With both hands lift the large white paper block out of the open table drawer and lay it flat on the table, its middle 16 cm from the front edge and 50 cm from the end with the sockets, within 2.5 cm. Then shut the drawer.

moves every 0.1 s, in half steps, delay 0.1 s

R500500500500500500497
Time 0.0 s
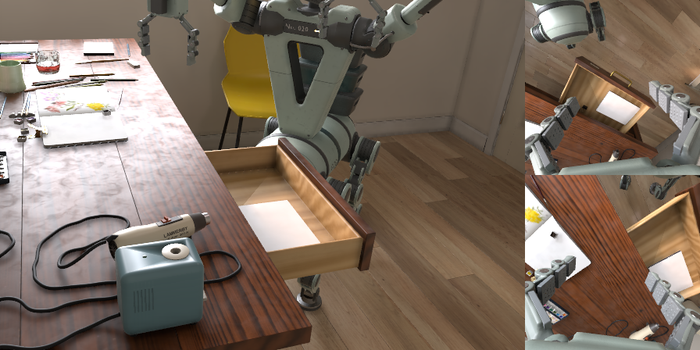C528 R450601576500600500591500458116e432554658 L556583576500600500591500458116e633535610

R506504498496500498500 L502504498500496502500
R518512495490500495490 L502510494500492506493
R533524492480500493500 L505520490499484512500
R549536490473500490483 L509530485499474518489
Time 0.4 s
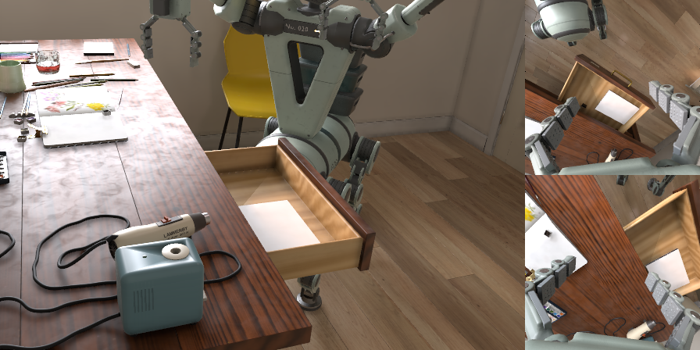C528 R453603575502600494591496458114e431555659 L557585575497600500593503462114e635536610

R557540488467500488500 L509536483500470522500
R561542486465500487492 L509538481500470522495
R561542486465500485500e469524536 L511536481498470522500
R561542486465500485491e474524530 L511536481498470522495
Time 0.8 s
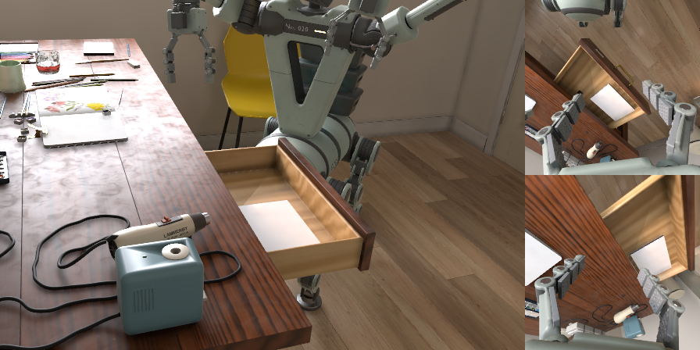C528 R465613572510595470590478461092e424559667 L559593571481598497597518484100e644543610

R561542486465500485500e476526524 L509536481500470522500
R561544486465500485491 L509536481500468522495
R559542486469502484500 L511538481498468522500
R557540484475506484490 L511536481498470522495
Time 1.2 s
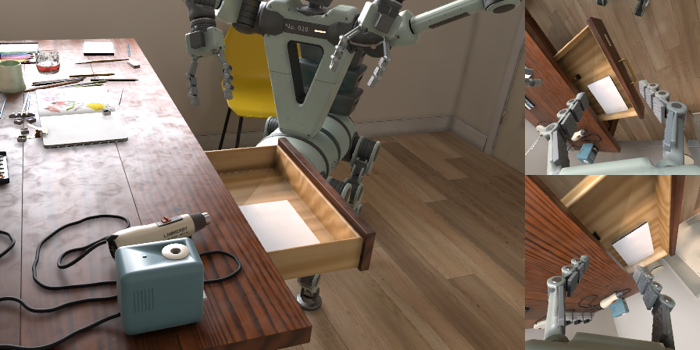C528 R480623568520580444585458470078e419566672 L561602566464593489592537510091e657558612

R550542478485514481500 L509536481498470522500
R544544471498520478490 L511536481498470522495
R541544467506524478500 L511536481500470522500
R539544467508528477491e526510446 L512538479501468520495
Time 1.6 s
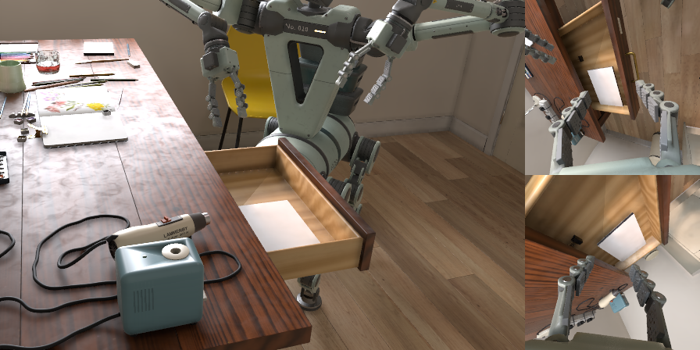C528 R489631563523574437575445463063e420569666 L563609562453586480582551528081e664570614

R537542467508528477500 L511538481499468520500
R537542467510528477493 L511536481498470522495
R537544465510528477500 L511536481500470522500
R535550462508526477500 L511536481501470520500e501624510
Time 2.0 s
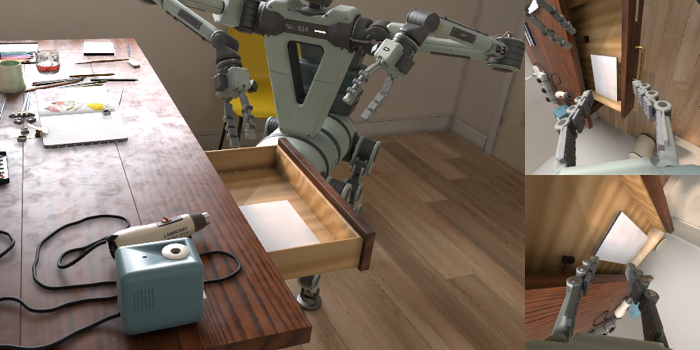C528 R498641555523575437554437445051e425573654 L566617557445577468563563545072e670593615

R529558460508526478500 L509530485499474516500e493596512
R523566458507524480500 L507522488499482512500e495564514
R515562463505520482500 L505510492500490506500e497532508
R508544475503514488500 L502504498
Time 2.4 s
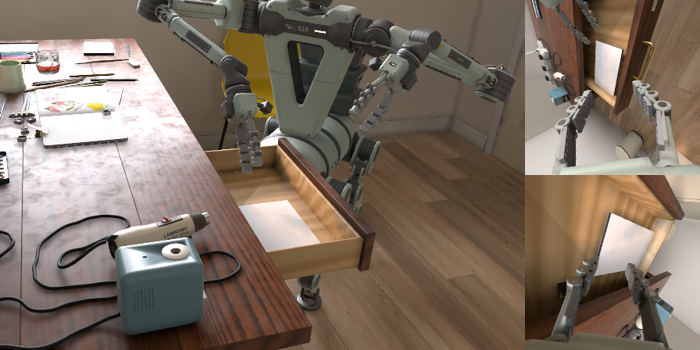C528 R504654546523575438532434432051e431583643 L567623554443571459546570554072e669616617

R503524486500508494500 L500500500500500500500
hold
R500502500500500500500
hold
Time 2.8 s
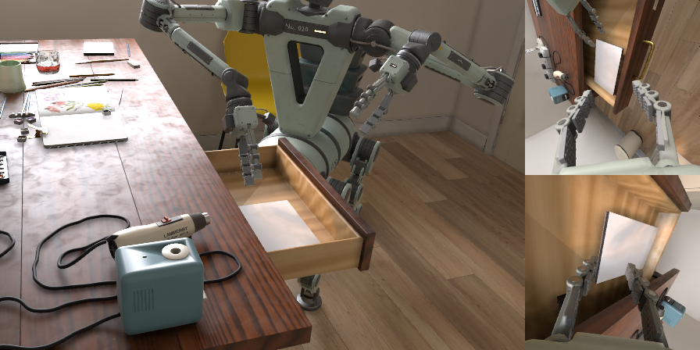C528 R505659544523574437526433430051e433588640 L568623554443570458546570555072e669617617

R500500500
R500508496
R503524490
R505540486
R507550484
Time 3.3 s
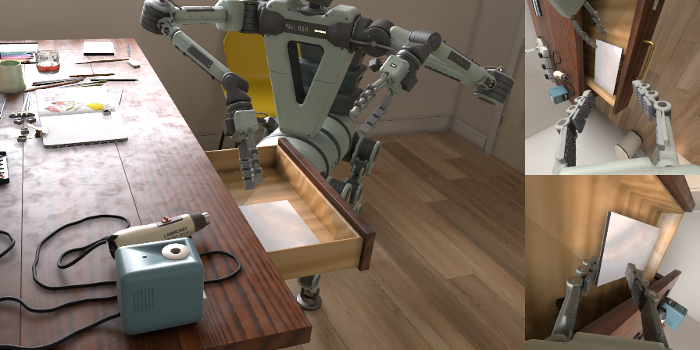C528 R505662542523574437526433430051e434590639 L568623554443570458546570555072e669617617

R507550482
R507542480 L500500500500500500497
R508526478 L496504498500500504500
R510510477 L488510493501498508492
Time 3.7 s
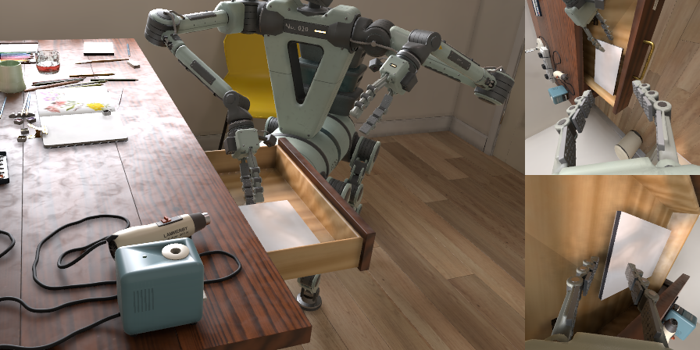C528 R507672538523574437526433430050e438597634 L567623554442570458545571555072e669618618

R510504475e519500483 L481520483501494516500
R508500477498500498500e515498487 L472528472500492524488
R507484482492500497500 L464532467500490530500
R505466488484500495500 L462534465500490532496
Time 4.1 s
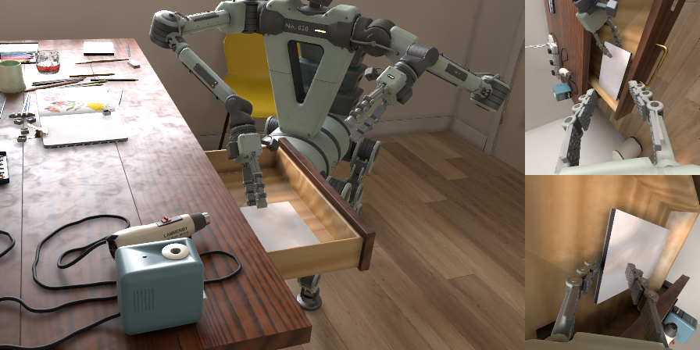C528 R509671533524573436525432431051e441597632 L561629549434560455530576558060e667625619

R505448486477500490500 L462534467500490534500
R505434480471500488497 L464534467500488534495
R510434473473500490500 L462534465500488534500
R512442467478500492479 L462536465500488532496
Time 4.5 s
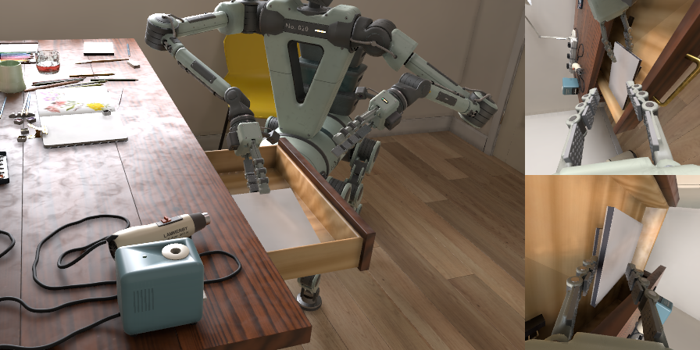C528 R509661531527561425521421443052e437600635 L554635542425544450508580559050e664636621

R515454465484500493500 L464536467500488532500
R512472467490500495461 L466532467500490532500
R515480463498500500500e524480480 L472530472500492526500
R515484465508500503500e534450472 L482524479501494518500e477530506
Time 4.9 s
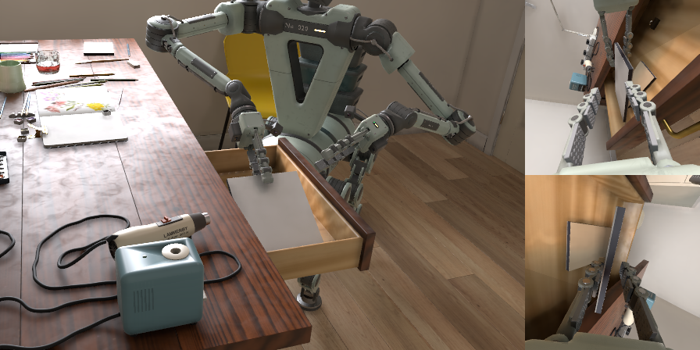C528 R512652523529554421518416449013e439600633 L545644535421525444483578560047e651655626

R505478486508500503500 L491506491499496510500e484520505
R500488496504500502500
hold
R500498500500500500494 L500500502
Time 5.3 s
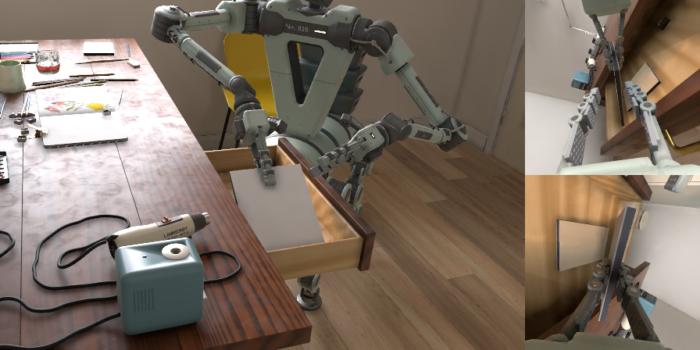C528 R513650521528558423520418446011e442593631 L544645533421521443478578559047e649658626

R500498500500500500494
R500498500500500500494
hold
hold
hold
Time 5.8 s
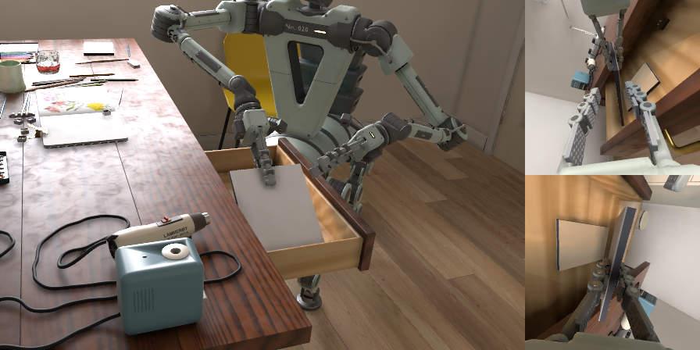C528 R513650521528558423520418446011e442593631 L544645534421521443478578559047e649658626

hold
hold
hold
hold
R500494498504500502500 L487504489
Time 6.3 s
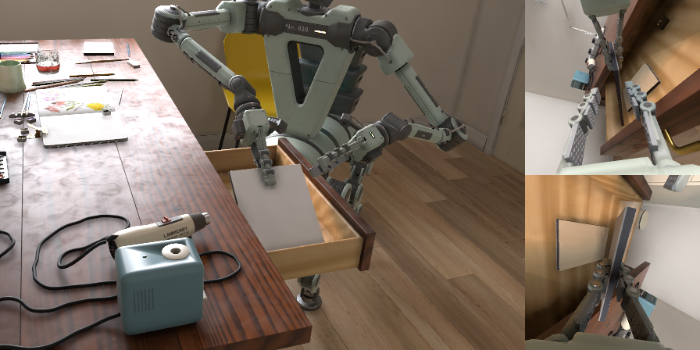C528 R513650521528558423520418446010e442593631 L544645534421521443478578559047e649658626

R502488494506500502500 L474508478
R503488492508500503500 L462510471
R502488494508500503500 L456512469500500500483
R502492496 L462510471
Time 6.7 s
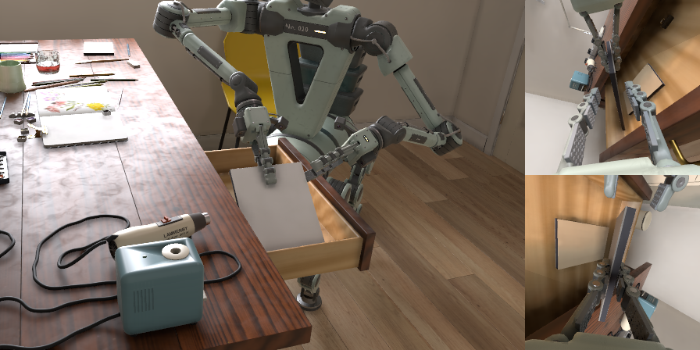C528 R513648520528561426521421443010e445589630 L539646530421521443478578559047e644661622

L472508478
L485504489
hold
hold
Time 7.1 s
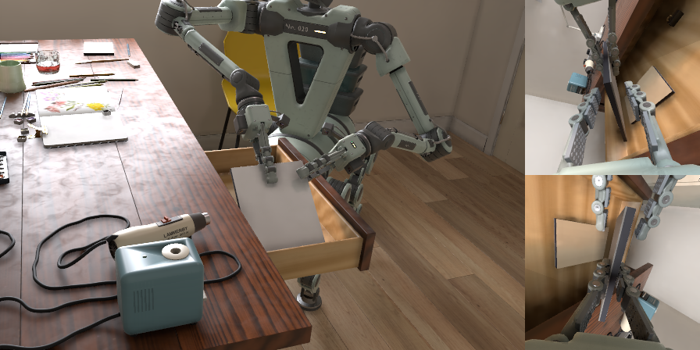C528 R513647519527563427522422441010e446587629 L532648525421521443478578559042e637663617

L500500500500500500469
hold
hold
hold
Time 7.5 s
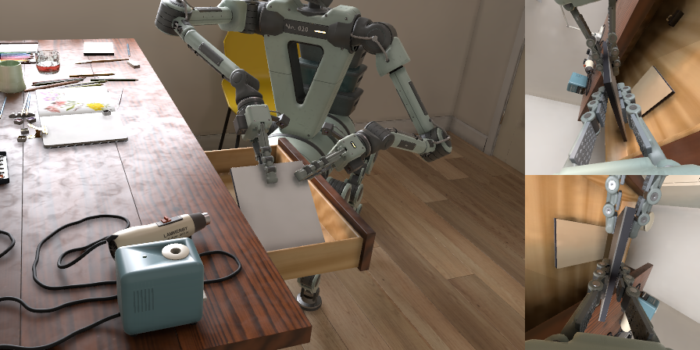C528 R513647519527563427522422441010e446587629 L532648525421521443478578559013e637663617

hold
hold
R500496502 L502498502
R501486508498500500500 L501488508498498500500
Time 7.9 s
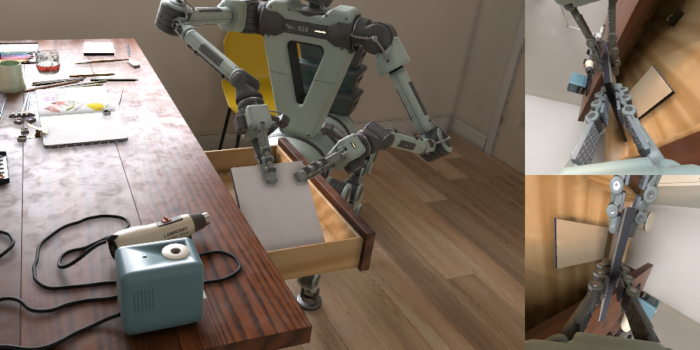C528 R513647520527563427522422441010e446587629 L532648525421521443478578559010e637663617

R501474512496498498500 L501476514496496498500
R499462518492496495500 L498464522494494496500
R494456522490494495500 L494456526492494495500
R490450523490494495500e468478530 L492452527490494495500
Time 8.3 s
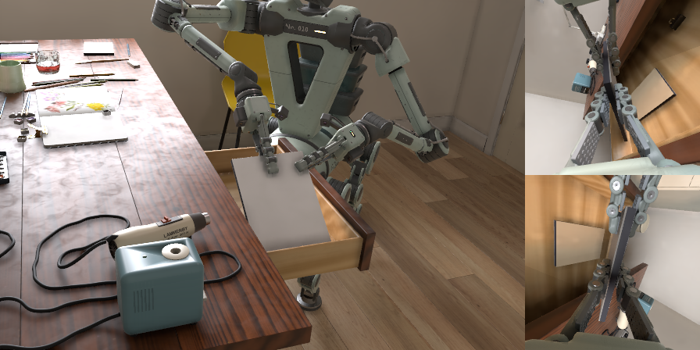C528 R513640524531559426522419445010e441585633 L532641529424521439478581555010e634666619

R486446525488494495500 L486448529488494495500
R478444524488494493500 L480448529488496495500
R470446524488494493500 L472448528488496495500e467506480
R460450521488494493500 L462452525488496495500
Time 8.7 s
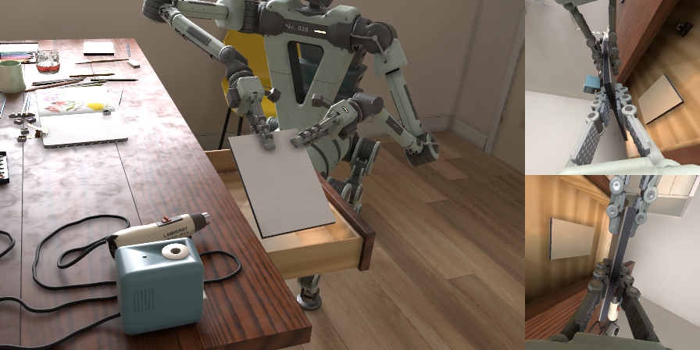C528 R510630528536553423521415452010e435582639 L528631535428520434479585548010e629668618

R450456520488496495500 L452458523488498495500
R437464515488498495500e460490549 L439468516488500495500
R427472511490500495500e464488550 L427476511490502495500
R415482506492502497500e468490548 L417486506492504497500
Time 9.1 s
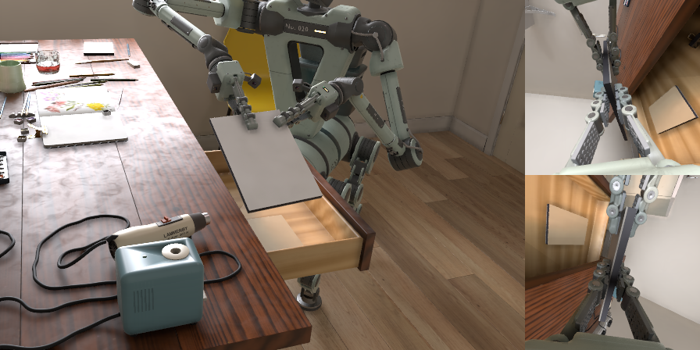C528 R499621532540545420519411459010e427580649 L516622539430517430481589541010e616670612

R410492503492502497500e473492544 L410496501492506497500
R402498499492504497500e473502542 L404502497492506497500
R400506497494506498500 L400508495494506498500
R398512495494506500500 L400516493494508498500
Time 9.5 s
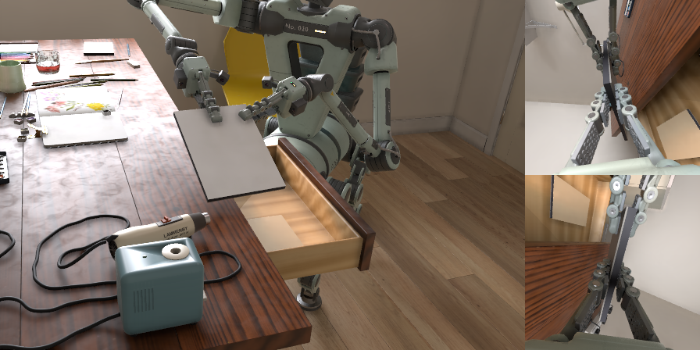C528 R476621533539540417516408464010e419581661 L494621540429514432483592537010e594671608

R398516493494508500500 L401520489494508498500e439492489
R402520491496508500500 L405522489496508500500e445490488
R408522491498508500500 L411526487498506500500e446488492
R419524490498508500500 L419526488498506500500
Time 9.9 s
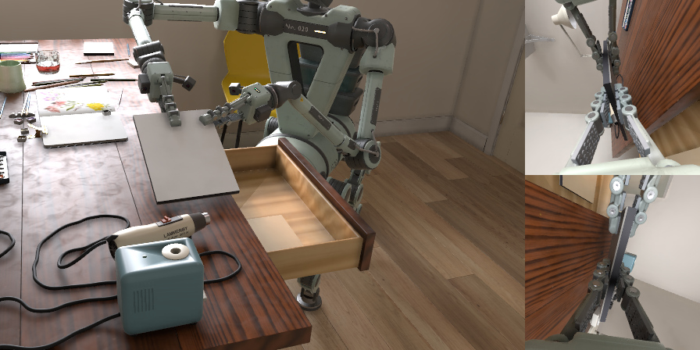C528 R457625532536538415514407465010e415593666 L475625538426513434485593535010e583670606

R428522491 L431526489498506500500
R448518494498506500500 L448520492500504500500
R464510495 L466514496500504500500
R480506497 L480510497
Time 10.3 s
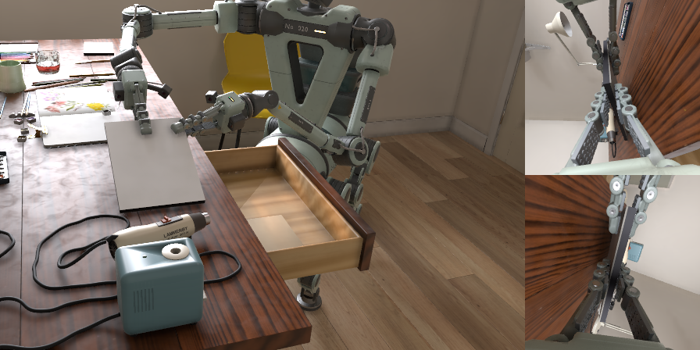C528 R442629531533537413513407465010e414603668 L461630535423512437486593535010e573667606

R486506497 L486510499
R492506499500502500500
L498506502502502500500
hold
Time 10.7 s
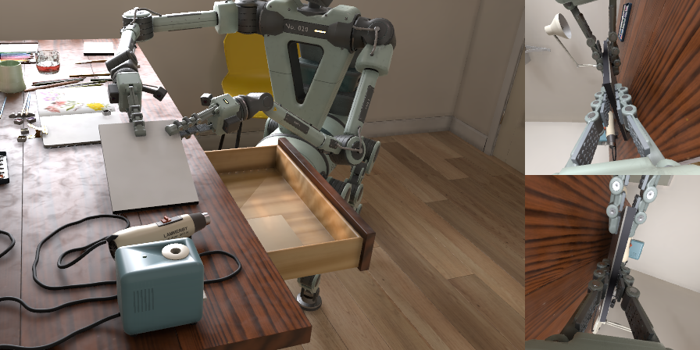C528 R440630531533537413512407466010e414604669 L459631535423512437487593534010e572667606

hold
L500502500502502500525
hold
hold
hold
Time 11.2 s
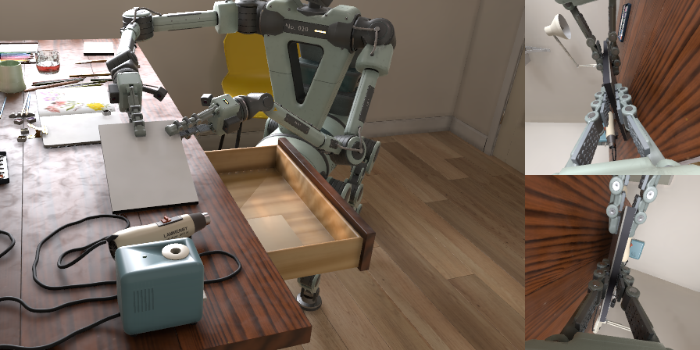C528 R440630531533537413512407465010e414604669 L459631535423512437487593534010e572667606

hold
hold
hold
hold
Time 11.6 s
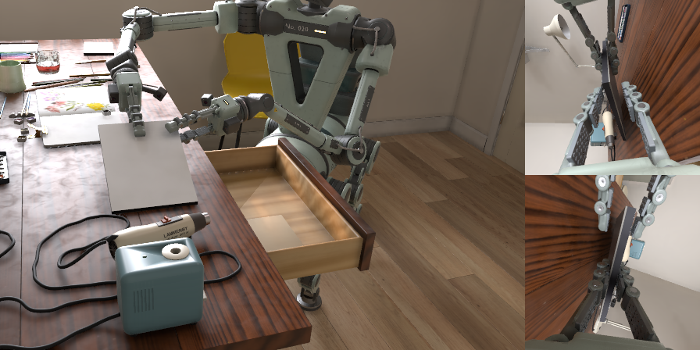C528 R440630530532537413512407465010e414604669 L459631535423513438487593535035e572667606

L502498502
L513498511
R500500500500500502540 L528496522500500500508
R500500500500500502540 L550494536502498500500e539518513
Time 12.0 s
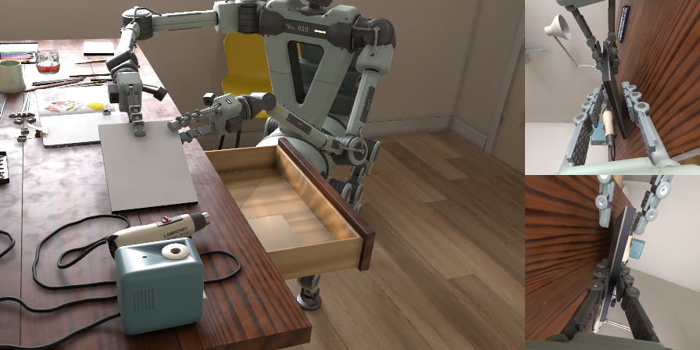C528 R440630530532537413513407465010e414604669 L462631538423513438487593535035e575668607

R500500500502500500540 L567494541506498500500
R500500500502500500540 L584504532514496499500
R500500498502502502540 L597514517520494499500
R500504498506506506540 L604520506526492500497e567512513
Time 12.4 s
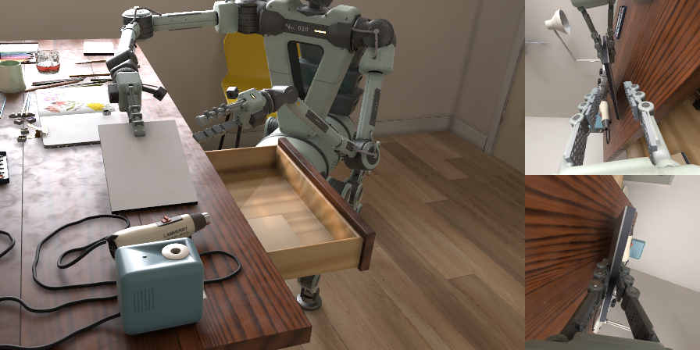C528 R440630530532538413513407465010e414603668 L480631545425519437486589543043e587673611

R500510498511512511540 L606522500528490500495e568506507
R498514498515520515540e511402481 L606524498530490498500
R494510498519524519534e524382472 L608524498530492498500
R492510497521524520500e535394466 L608524498530490498496
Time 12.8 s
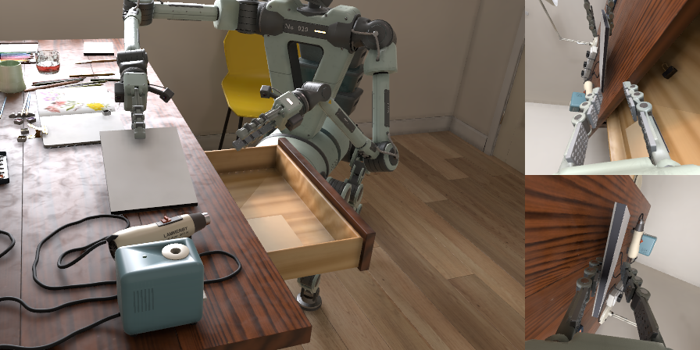C528 R440633530519547414516412456040e415592666 L501636544428531438484579559038e599674612

R490514499521524520500e535426466 L606524498530490498495
R490520501518524521500e530456468 L606524498530490498500
R490524503516524523500e528472468 L608524498530490498500
R492526505516522521500e529482464 L608524498530490498500
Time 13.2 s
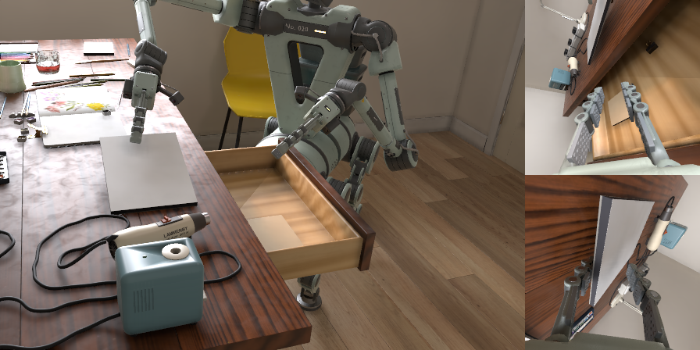C528 R438637530493561421520424439055e423574657 L527642544433547442480563575033e617672616

R491520507517520519500e526486468 L606524500530490498495
R491514517517514517500e513496483 L606528506530490498500
R490508525515508513500e500506496 L601534511528490500497
R490506529512504507500e491506509 L597542523524492500500
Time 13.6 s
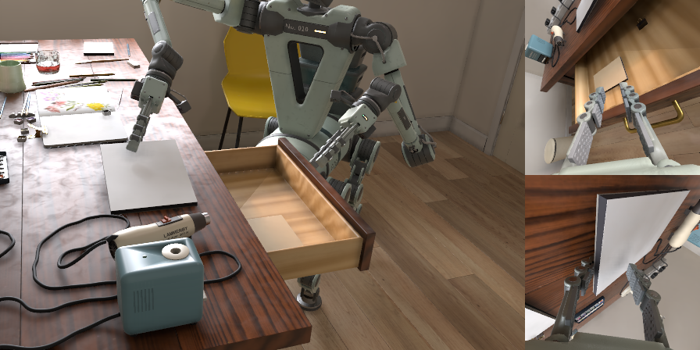C528 R436641534476568431522435428055e426572653 L550648545437559450474545585026e630670622

R492502527506502502500e491498515 L592552533522494498496e539506569
R492500523 L588554537520494497500e533506575
R493500518 L584556536520492499500
R497500510 L562556529518492499500
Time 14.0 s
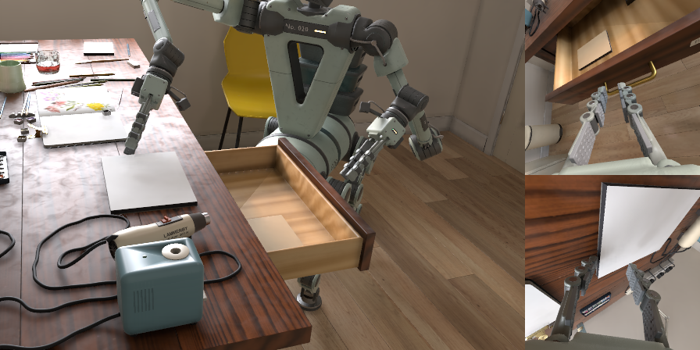C528 R434641538475570433522437426055e424572656 L567657552440566456471534590022e637670634

L533558520518494497500
R500502500 L492558505518494497500
L460556495518494499500
L459542491512496499500
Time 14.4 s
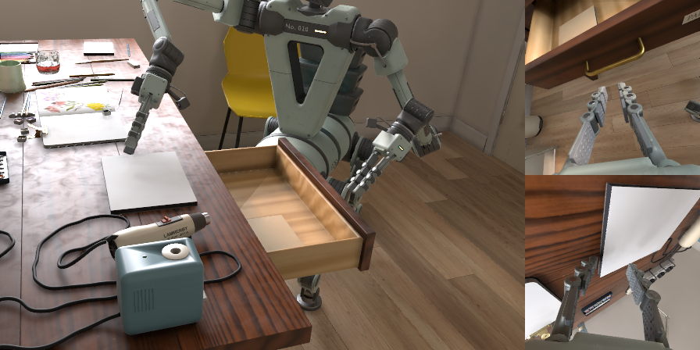C528 R434641539475570433522437426055e424572657 L571670555442572462467522592022e638672643

L470526494508498499500
L486512497
R500500500 L496504500
hold
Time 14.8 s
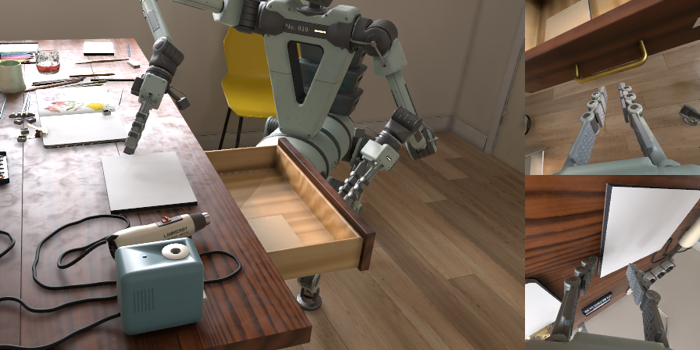C528 R434641539475570433522437426055e424572657 L565675554443575465466517593022e634673639

hold
R498488506 L490498495
R495472514500500500508 L477498490
R492456525 L457500483
R491444535502500500530 L437500477
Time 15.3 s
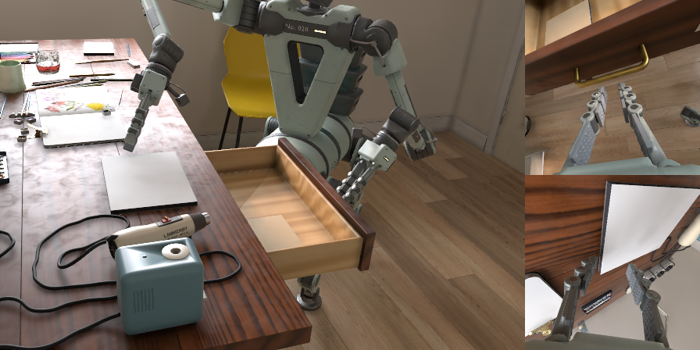C528 R434638541475570433522437426055e423571659 L563675553443575465466517592022e633673638

R492438550 L418498470
R492436558500500500540 L400494465
R491436562500500500540 L394494462
R494438560500500500537e487476563 L392494462
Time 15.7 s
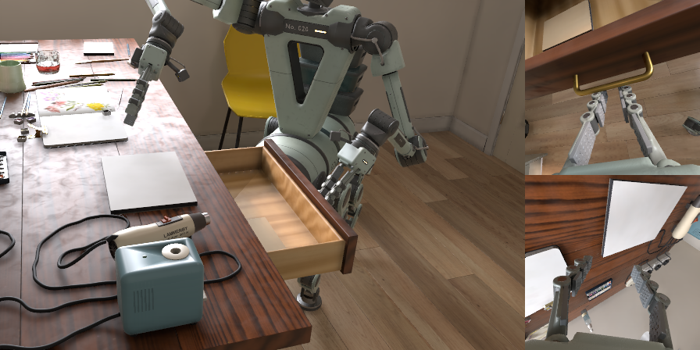C528 R432623553474570433523437426086e418565674 L545676546444576466465516592021e619675624

R494452548 L392494462
R496470532 L392492462
R497486514 L392492462
L392492462
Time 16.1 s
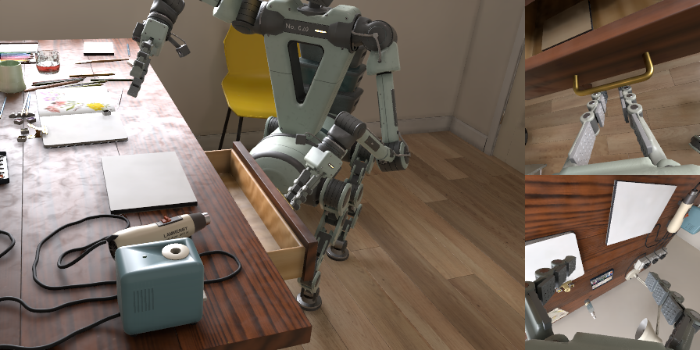C528 R431614561475569433523437426116e417562682 L526676539444576466465516592021e606674615

R498500500 L392492462e425480458
L390492462e427476461
L396492462
L402492467
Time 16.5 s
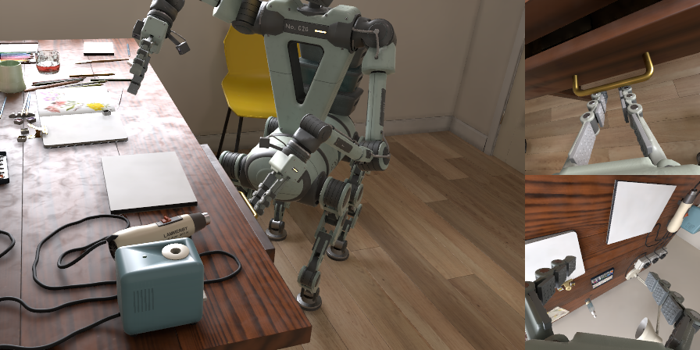C528 R431613562475570433523437426116e417562682 L504676531444576466465516592021e589670606

L420490474
L439490480
L451490484
L455490487
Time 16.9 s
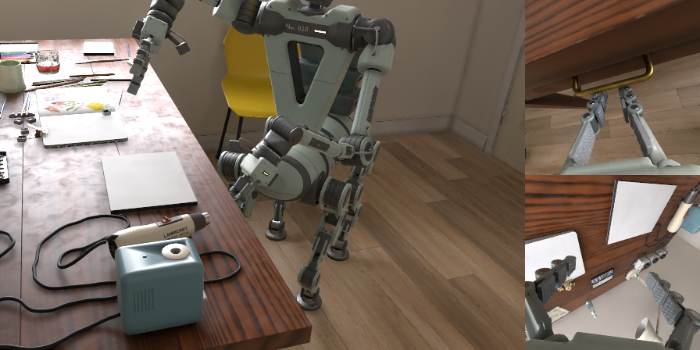C528 R431613562474570433523437426116e417562682 L488676525444576466466516592021e576665602

L463490489
L472490494
L482490497
hold
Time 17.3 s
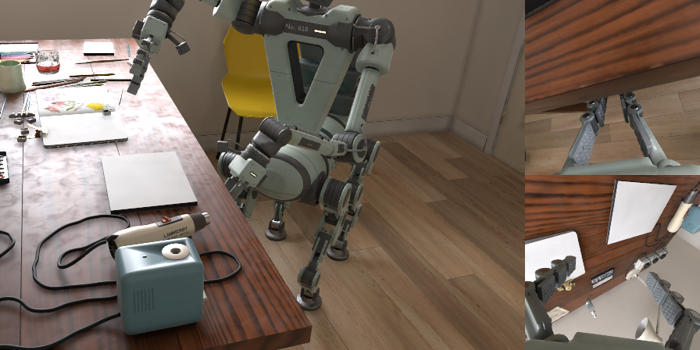C528 R431613562475570433523437426116e417562682 L482676523444576466465516592022e571662600

L488490499
hold
L490490501496502502509
L506490506
L527488514498504504537
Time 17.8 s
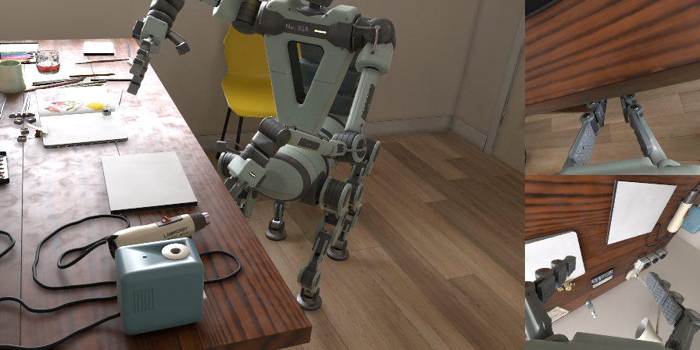C528 R431613562475570433523437426116e417562682 L482676523444575465465517592022e571662600

L558488526e553524512
L582490536500500500540
L589478543500500500540
L589470545502500500540
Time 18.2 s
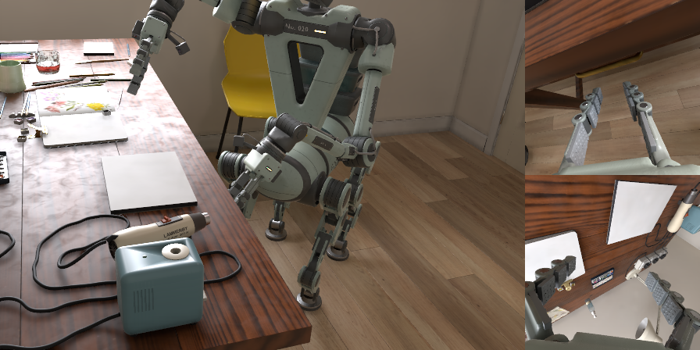C528 R431613562475570433523437426116e417562682 L496673529443574464466518592053e585669605

L574474535502500498540
L552484526502502498540
L527492514502502500528
L510498503500500500500
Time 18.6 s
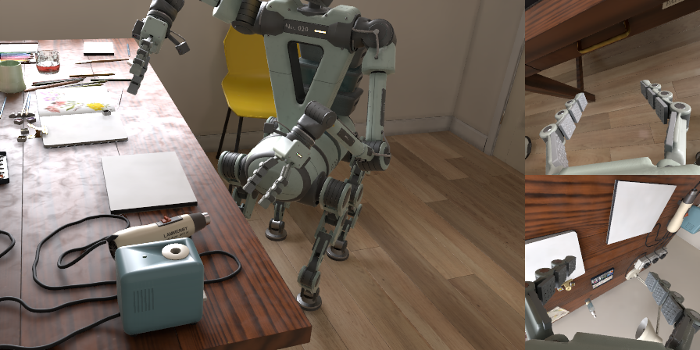C528 R431613562475570433523437426116e417562682 L509668536443574465466517592102e592671608

hold
hold
hold
hold
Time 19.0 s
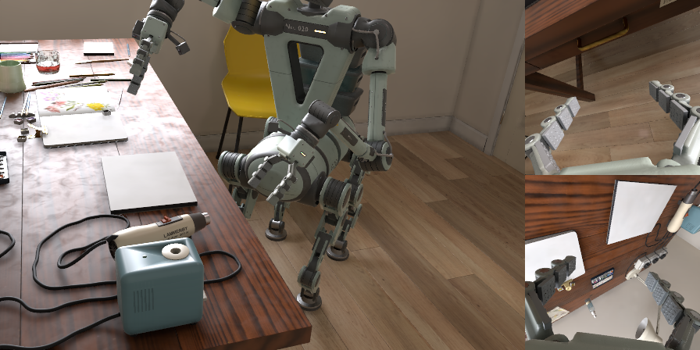C528 R431613562475570433523437426116e417562682 L510668536443574465466518592116e593671608

hold
hold
hold
hold
